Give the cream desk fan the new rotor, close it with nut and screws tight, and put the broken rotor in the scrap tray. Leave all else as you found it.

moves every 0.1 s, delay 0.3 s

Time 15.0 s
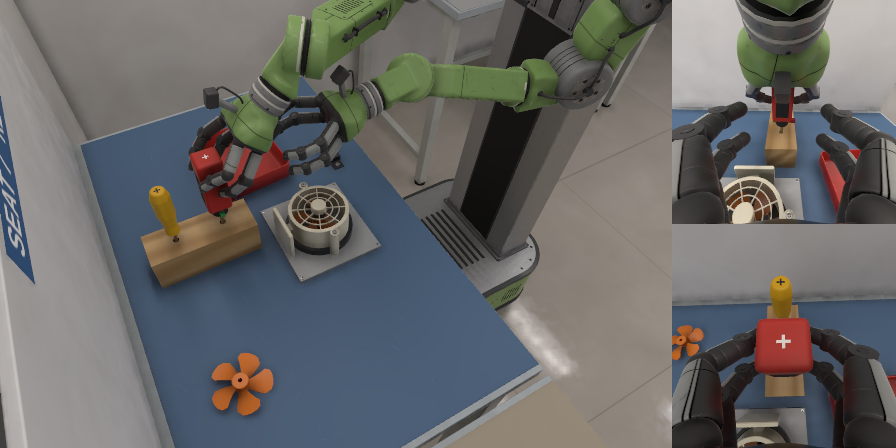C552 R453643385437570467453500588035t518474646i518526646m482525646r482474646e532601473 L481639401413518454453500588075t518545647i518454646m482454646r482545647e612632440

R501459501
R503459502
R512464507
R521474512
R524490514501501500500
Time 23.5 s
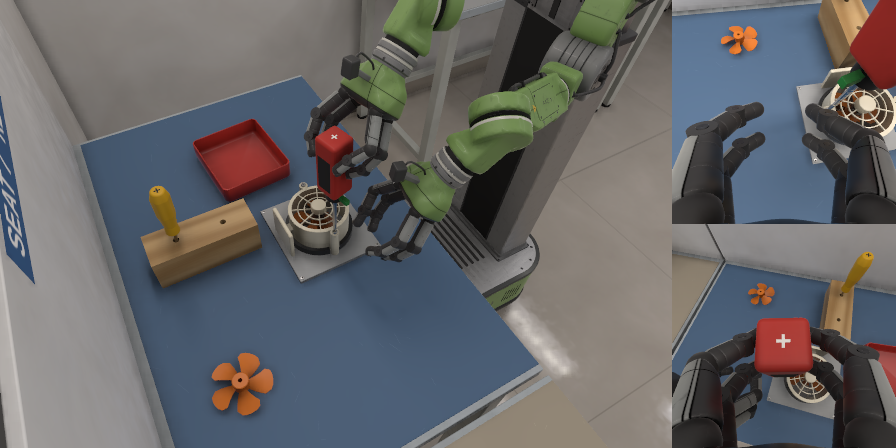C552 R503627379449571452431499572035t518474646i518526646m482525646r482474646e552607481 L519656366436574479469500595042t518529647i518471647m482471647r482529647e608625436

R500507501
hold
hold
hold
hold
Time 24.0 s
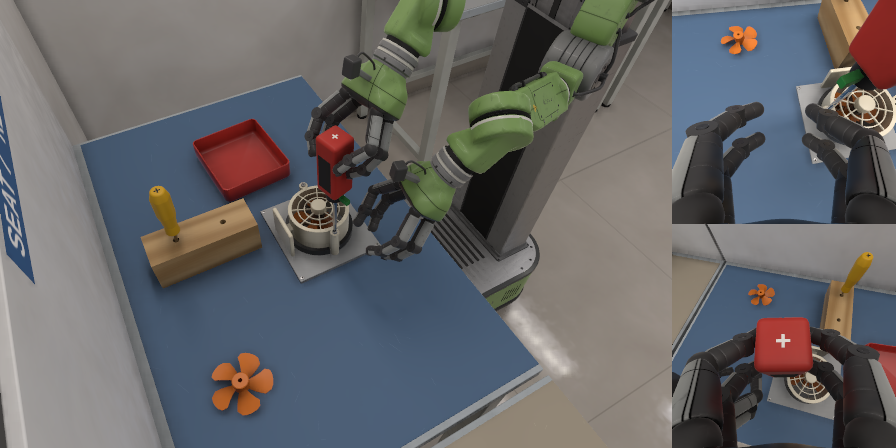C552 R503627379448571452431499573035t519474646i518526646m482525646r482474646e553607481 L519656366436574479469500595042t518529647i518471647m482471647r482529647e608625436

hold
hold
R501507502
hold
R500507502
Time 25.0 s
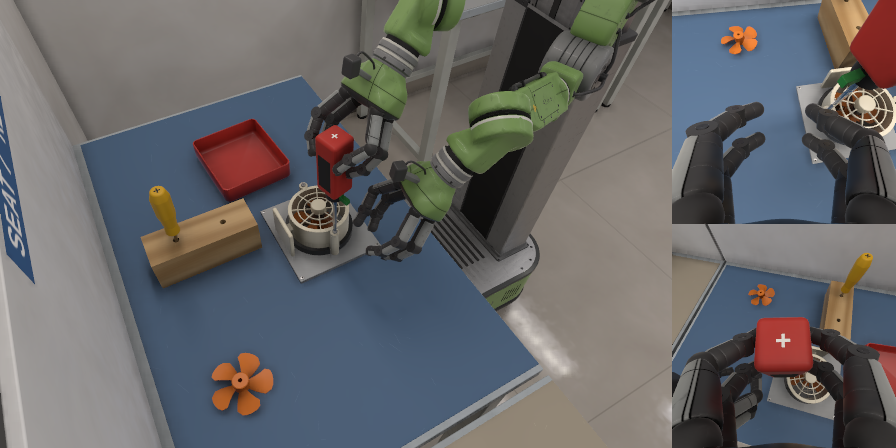C552 R503627379449571452431499573035t519474646i518526646m482525646r482474646e552607481 L519656366436574479469500595042t518529647i518471647m482471647r482529647e608625436

hold
hold
hold
hold
hold
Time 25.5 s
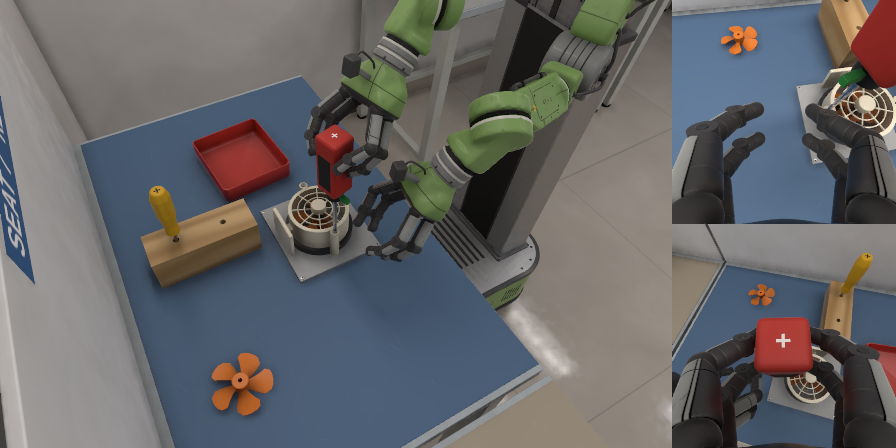C552 R503626379449571452431499573035t519474646i518526646m482525646r482474646e552607481 L519656366436574479469500595042t518529647i518471647m482471647r482529647e608625436

hold
hold
R501506502
hold
hold
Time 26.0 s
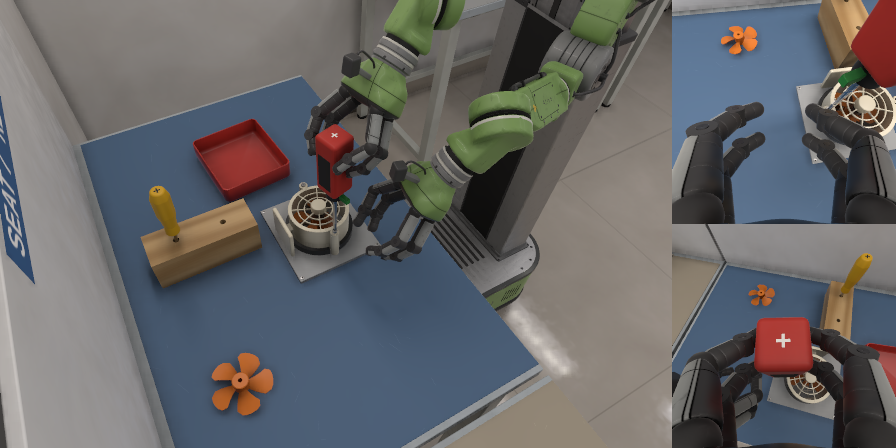C552 R503626379449571452431500573035t519474646i518526646m482525646r482474646e552607481 L519656366436574479469500595042t518529647i518471647m482471647r482529647e608625436

hold
hold
R500506502
hold
hold
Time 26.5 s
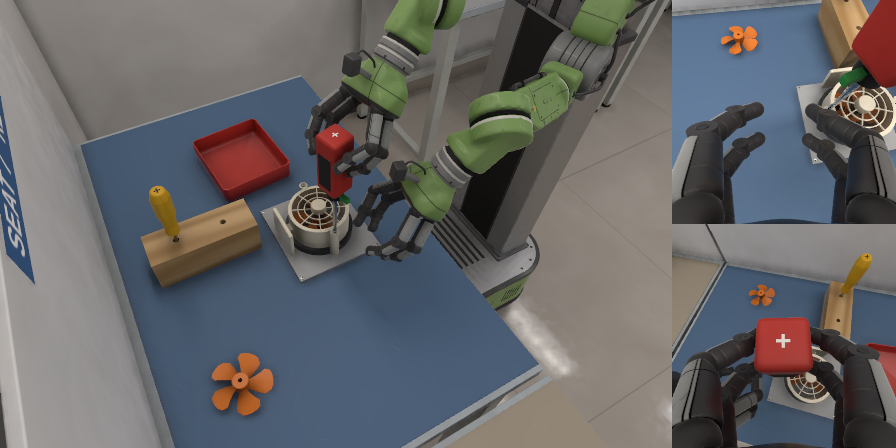C552 R503626379449571452431499573035t519474646i518526646m482525646r482474646e552607481 L519656366436574479469500595042t518529647i518471647m482471647r482529647e608625436

hold
hold
hold
R501503502
R501499502
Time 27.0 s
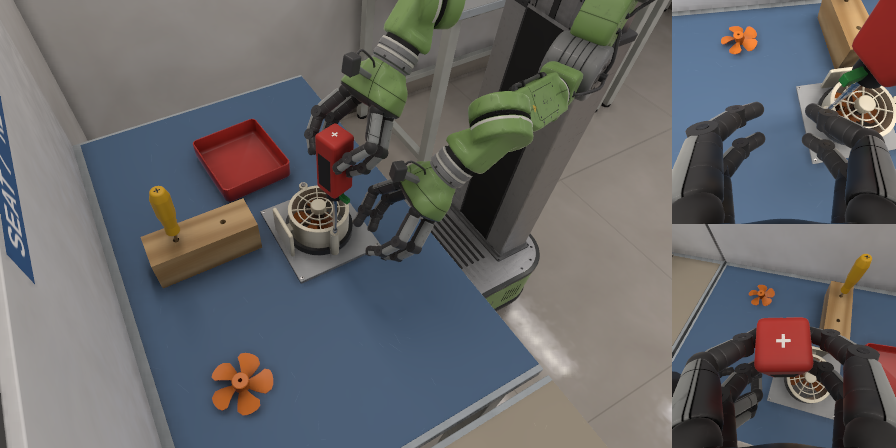C552 R503626379449571452431500573035t519474646i518526646m482525646r482474646e552607481 L519656366436574479469500595042t518529647i518471647m482471647r482529647e608625436

R500495501
R500492501
R501492502
hold
R501497502
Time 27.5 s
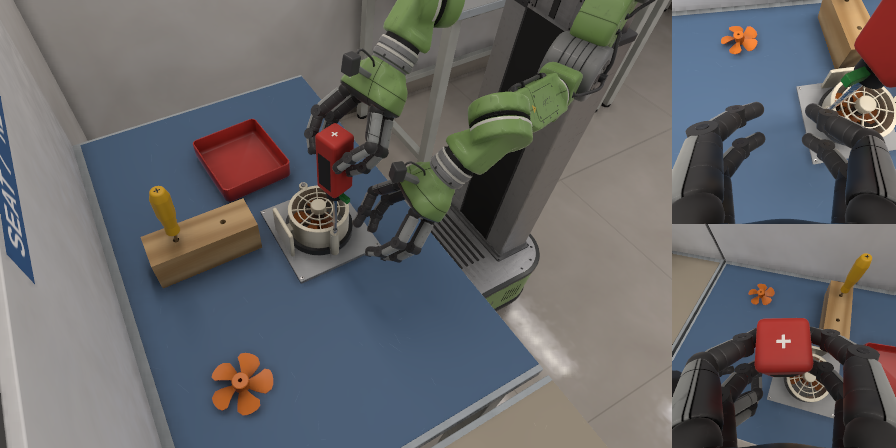C552 R503626379449572452431499572035t518474646i518526646m482525646r482474646e552606480 L519656366436574479469500595042t518529647i518471647m482471647r482529647e608625436

hold
hold
hold
hold
R501499501
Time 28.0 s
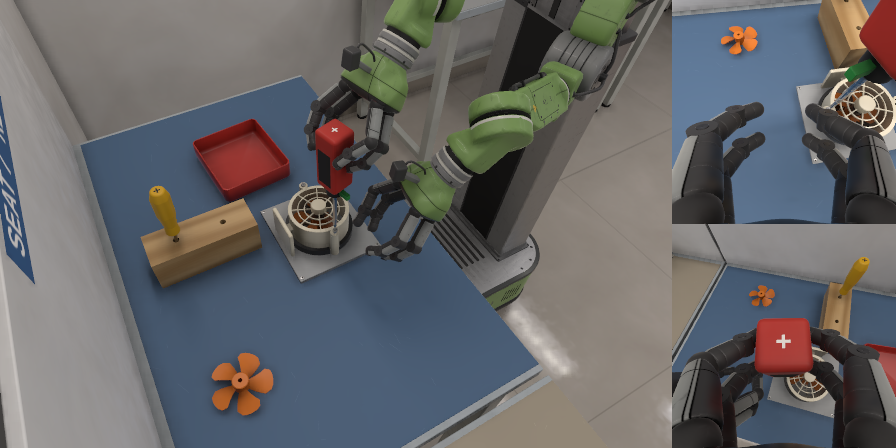C552 R503624380449571452431499572035t518474646i518526646m482525646r482474646e552606480 L519656366436574479469500595042t518529647i518471647m482471647r482529647e608625436

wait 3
R501499502
R501501503
R501502503
R501503502
R501502502
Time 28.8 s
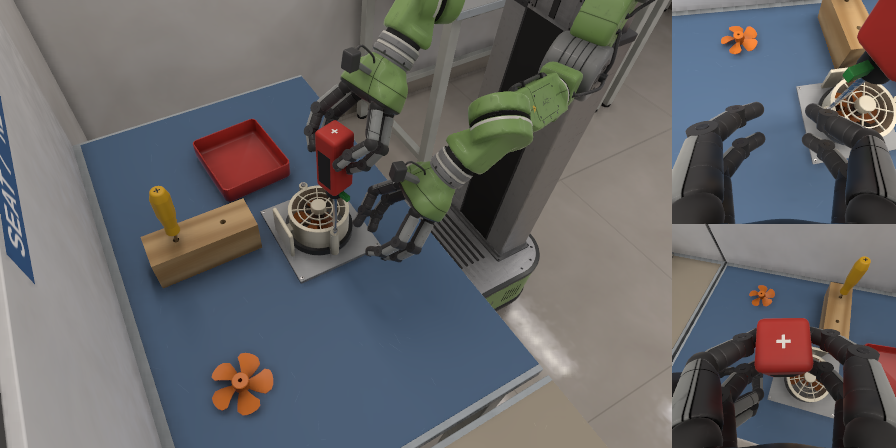C552 R503624379449571452431499572035t518474646i518526646m482525646r482474646e552606480 L519656366436574479469500595042t518529647i518471647m482471647r482529647e608625436

R501502502500500501500
R500503502
R500505502
R500507502
R500509502
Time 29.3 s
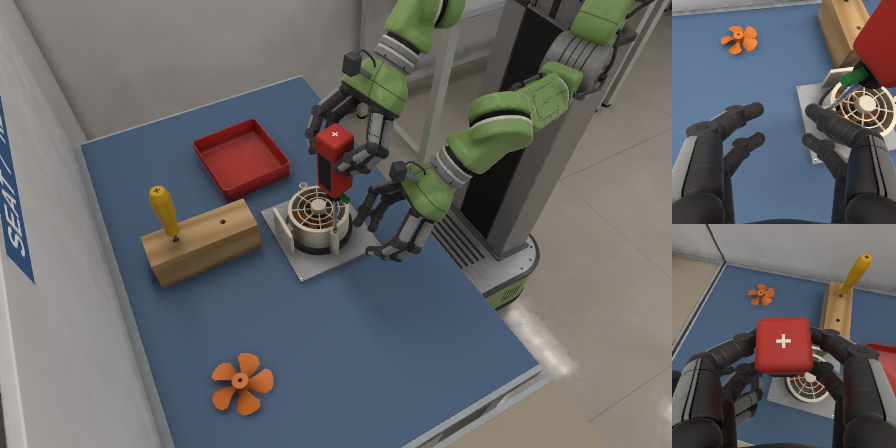C552 R503626380449571452431499572035t518474646i518526646m482525646r482474646e553607481 L519656366436574479469500595042t518529647i518471647m482471647r482529647e608625436

hold
R500509501
Ri500457477r500542479
hold
R500509502
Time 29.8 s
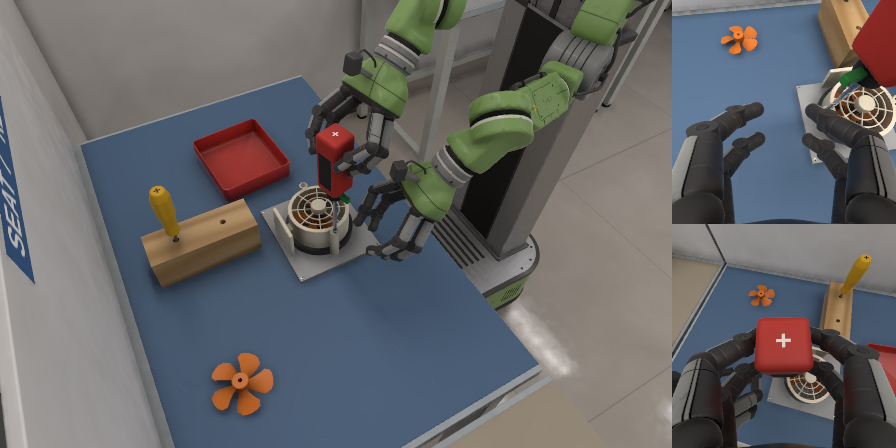C552 R503626380448570451431499573035t519475646i518526646m482525646r482474646e553607481 L519656366436574479469500595042t518529647i518471647m482471647r482529647e608625436

hold
hold
hold
hold
hold
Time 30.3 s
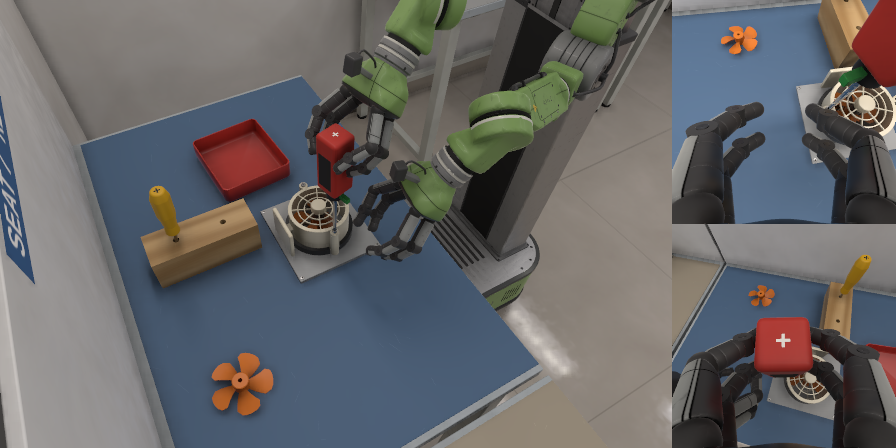C552 R503626380448570452431499573035t519474646i518525646m482525646r482474646e553607481 L519656366436574479469500595042t518529647i518471647m482471647r482529647e608625436

hold
R500508502
hold
hold
hold
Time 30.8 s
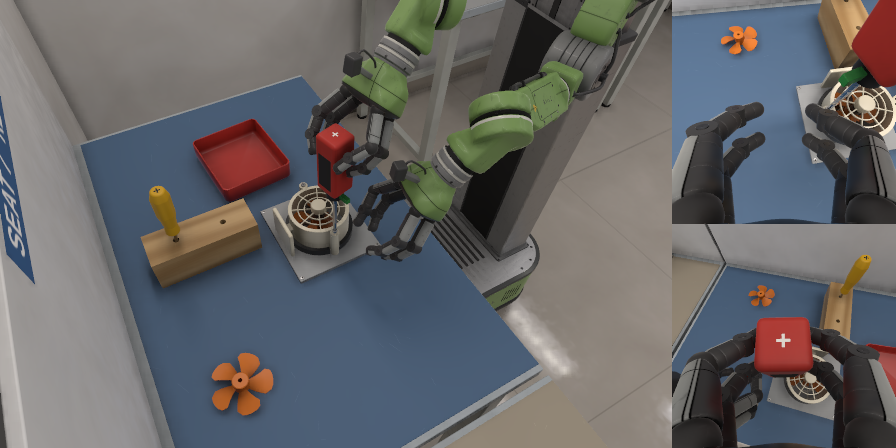C552 R503626380448570452431499573035t519474646i518525646m482525646r482474646e553607481 L519656366436574479469500595042t518529647i518471647m482471647r482529647e608625436

hold
hold
hold
R500507502
hold
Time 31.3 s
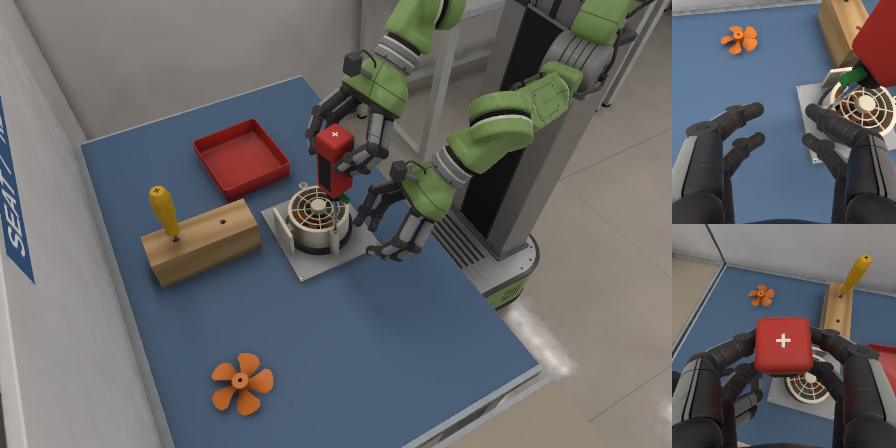C552 R503626380448570452431499573035t519474646i518525646m482525646r482474646e553607481 L519656366436574479469500595042t518529647i518471647m482471647r482529647e608625436

hold
hold
hold
hold
hold
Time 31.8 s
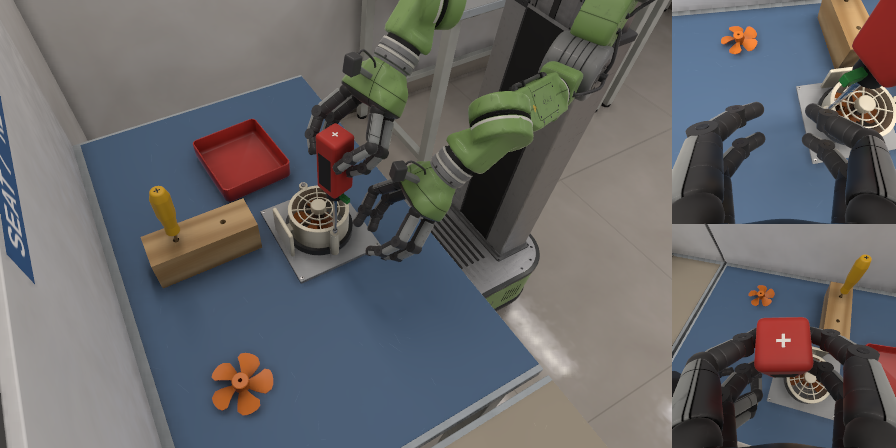C552 R503626380448570452431499573035t519474646i518525646m482525646r482474646e553607481 L519656366436574479469500595042t518529647i518471647m482471647r482529647e608625436

R500506502
R500503502
R500499501
R500494501
R500491502
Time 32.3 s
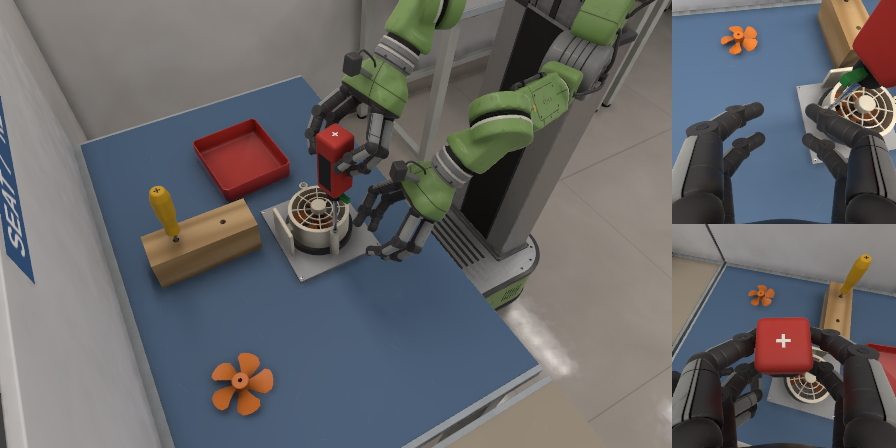C552 R503626380448571452431499572035t519474646i518525646m482525646r482474646e553607481 L519656366436574479469500595042t518529647i518471647m482471647r482529647e608625436

R501491502
hold
hold
hold
R498493505
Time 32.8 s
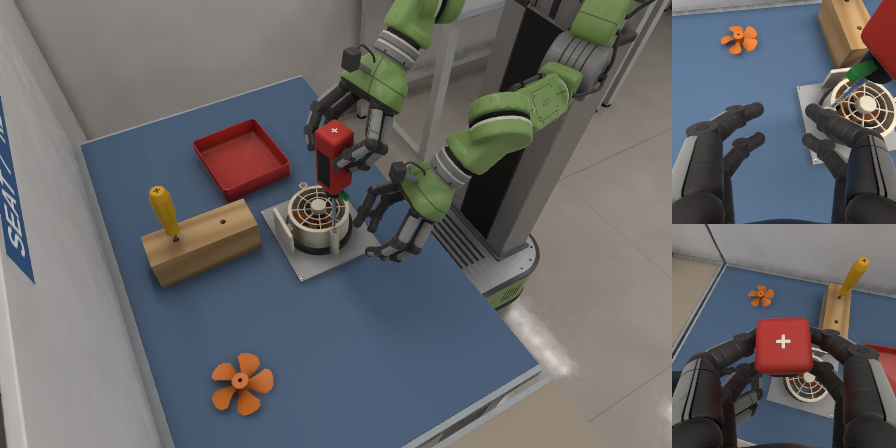C552 R503624380448571452431499572035t518474646i518525646m482525646r482474646e552606480 L519656366436574479469500595042t518529647i518471647m482471647r482529647e608625436

R495488511
R489490523
R483496535e495512522
R480498541e495514526
R479498542e496512527 L500499503
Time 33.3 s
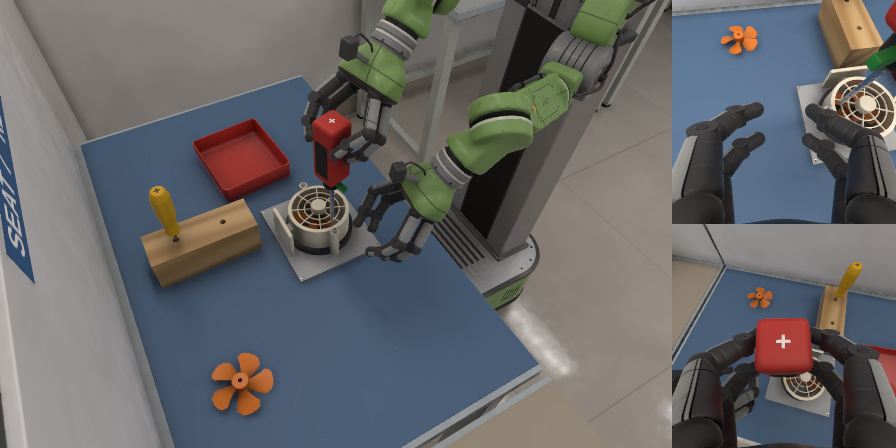C552 R502621381448571452431499572035t518474646i518525646m482525646r482474646e552606481 L519656366436574479469500595042t518529647i518471647m482471647r482529647e608625436

R480498540e497509525 L498498506
R483500535e498507522 L496498509
R489505523e499506515 L495497511
R496510511e500505509 L495497512
R500507503e500503504 L496497511
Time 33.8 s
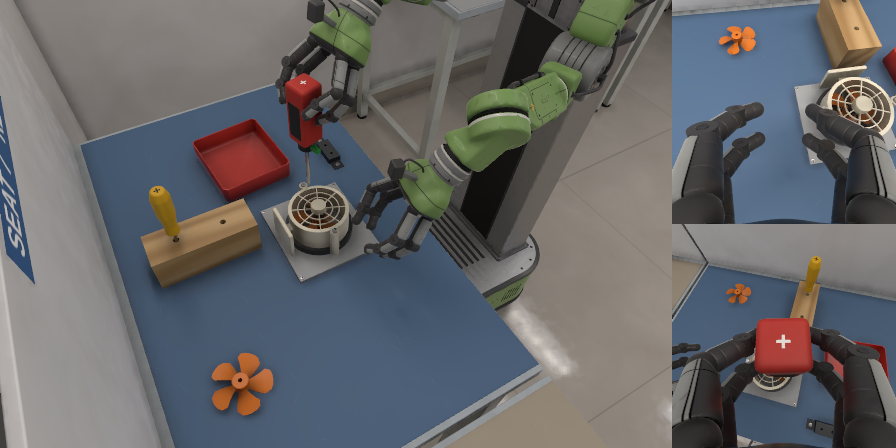C552 R490620403449571452431499572035t518474646i518525646m482525646r482474646e550612495 L518656368436574479469500595042t518529647i518471647m482471647r482529647e608626437

R501501501e500501501 L497498509
R501499501e499500500 L498499506
Re499500500
hold
hold
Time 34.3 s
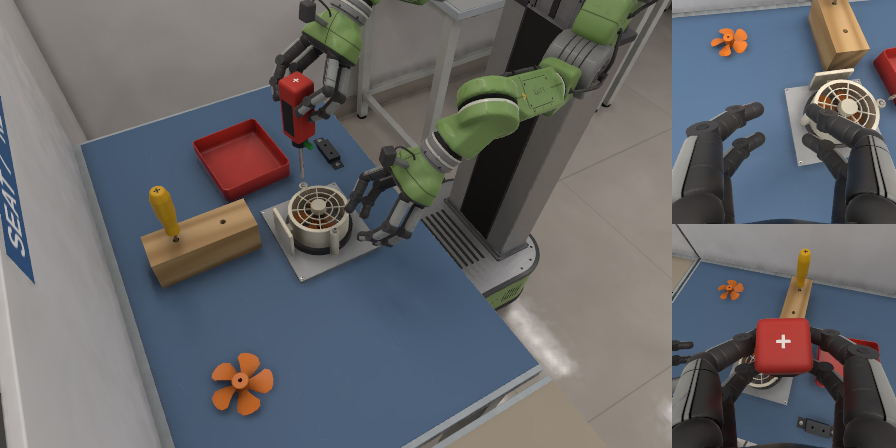C552 R488624407448571452431499572035t518474646i518525646m482525646r482474646e550614499 L515655373436574479469500595042t518529647i518471647m482471647r482529647e609626438

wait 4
R501501501
R501503501499500499500
R501504502
R500503502
R500503502 L501499501
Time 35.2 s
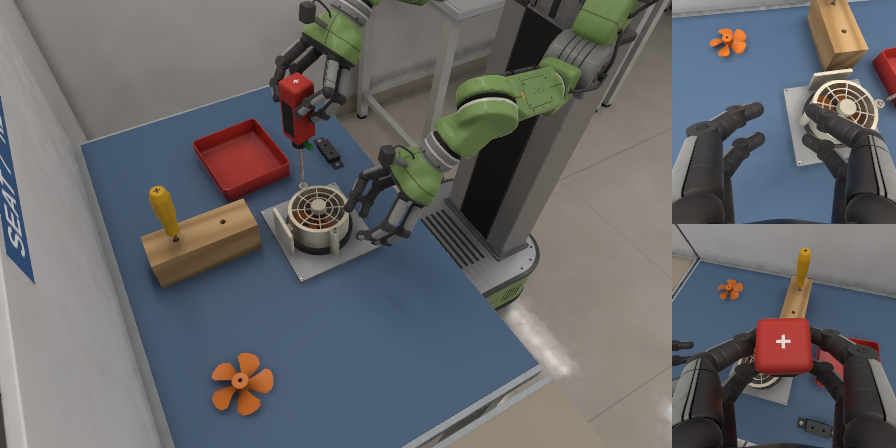C552 R488624407448571452431499572035t518474646i518525646m482525646r482474646e550614499 L515655373436574479469500595042t518529647i518471647m482471647r482529647e609626438

R501502501
R501502501
R501503501
R501504502
R501506502
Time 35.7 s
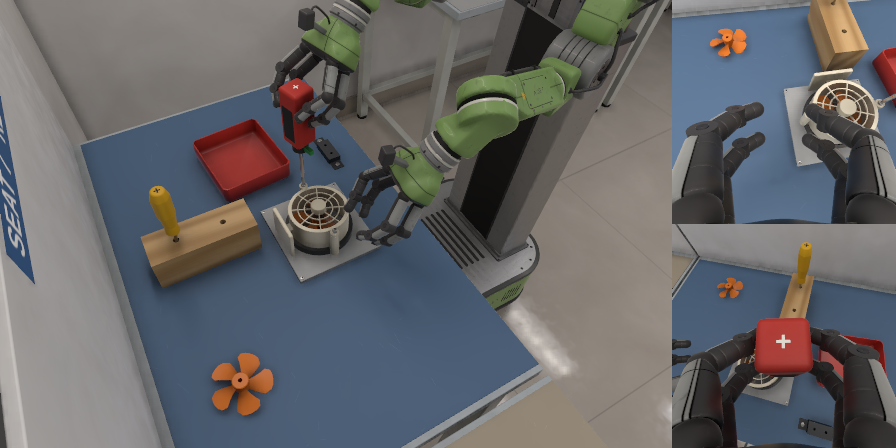C552 R488627407449571452431500572035t518474646i518525646m482525646r482474646e551615500 L515655373436574479469500595042t518529647i518471647m482471647r482529647e609626438

hold
R501507501 L500500500
hold
hold
hold
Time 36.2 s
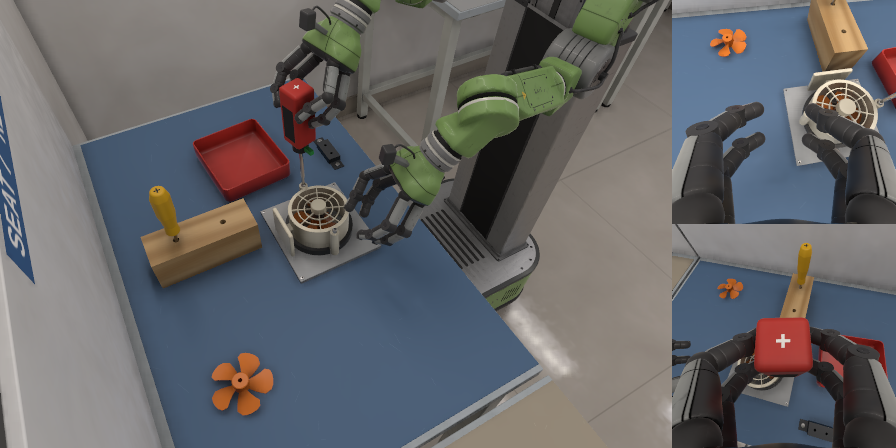C552 R488627407449570451431500573035t519474646i518525646m482525646r482474646e551615501 L515655373436574479469500595042t518529647i518471647m482471647r482529647e609626438

hold
hold
R500507501
hold
hold
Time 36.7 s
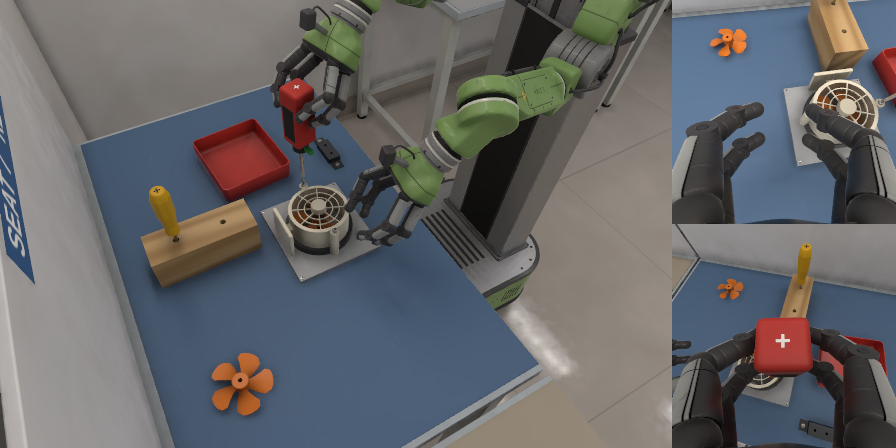C552 R488627407448570451431500573035t519474646i518525646m482525646r482474646e551615501 L515655373436574479469500595042t518529647i518471647m482471647r482529647e609626438

hold
R501507502
hold
hold
R500507501
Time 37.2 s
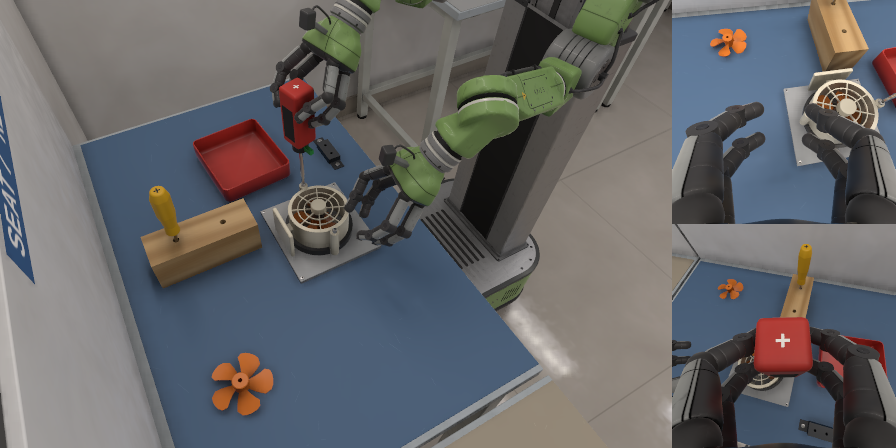C552 R488627407448570451431500573035t519474646i518525646m482525646r482474646e551615500 L515655373436574479469500595042t518529647i518471647m482471647r482529647e609626438

hold
hold
R501507501
hold
hold
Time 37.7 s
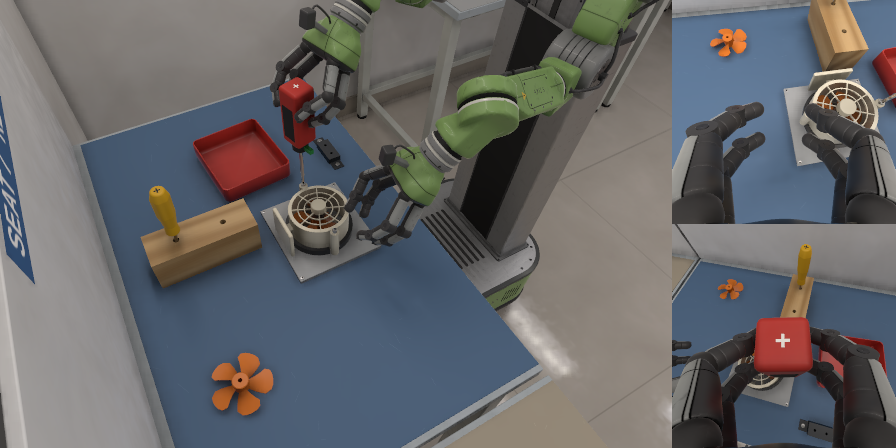C552 R488627407448570451431500573035t519474646i518525646m482525646r482474646e551615500 L515655373436574479469500595042t518529647i518471647m482471647r482529647e609626438

hold
R500507502
hold
R501507501
R501507501
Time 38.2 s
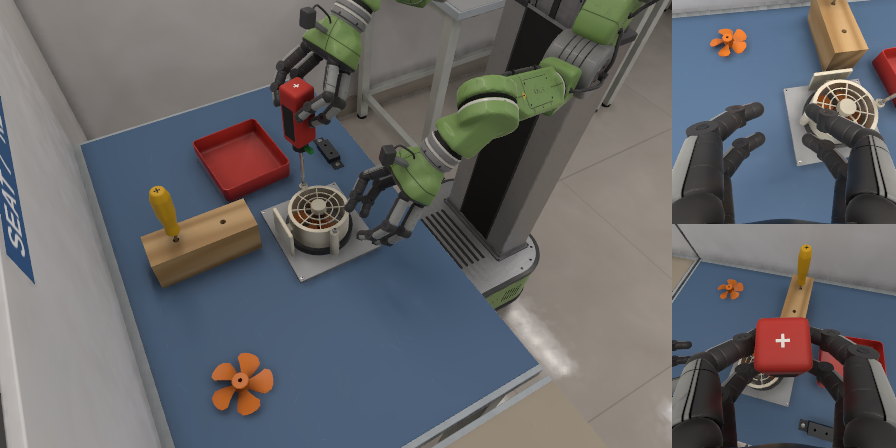C552 R488626407448570451431500573035t519474646i518525646m482525646r482474646e551615500 L515655373436574479469500595042t518529647i518471647m482471647r482529647e609626438

hold
hold
hold
R500507501
hold
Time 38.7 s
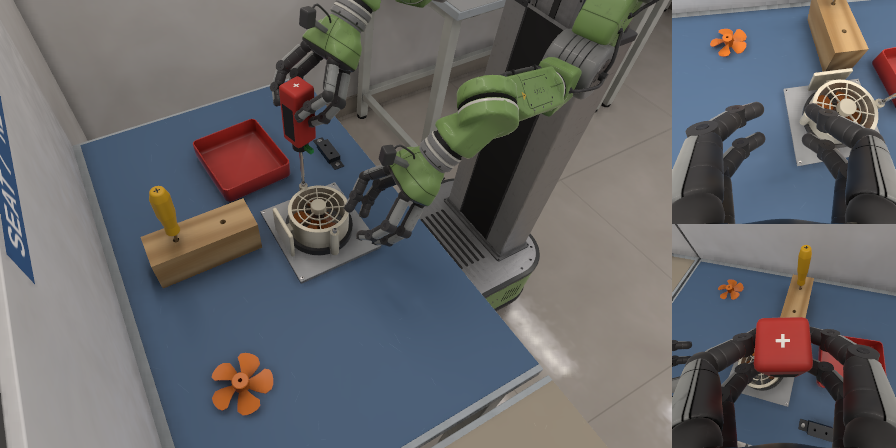C552 R488626407448570451431500573035t519474646i518525646m482525646r482474646e551615500 L515655373436574479469500595042t518529647i518471647m482471647r482529647e609626438

hold
R501507502
Ri501458477m501459479r501541480
R501506501
R500503501
